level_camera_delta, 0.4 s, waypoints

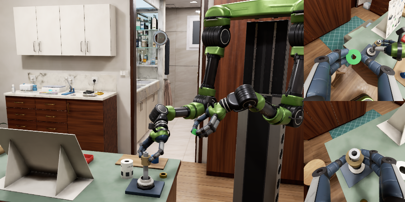R -19 453 1118, -48 67 -57, -76 0 65, 31, tips 0 -24 144, 12 24 146, -12 25 146. L 181 318 1053, -71 62 -35, -44 0 90, 24, tips 0 21 145, 12 -20 146, -12 -20 146. Base. Camera 1399, 0 18 98, 100 -1 0

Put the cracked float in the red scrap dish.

R480430510501500499485t500528488i500478491m500475491 L500500500500500500486t500475490i500523491m500524489 B500500500
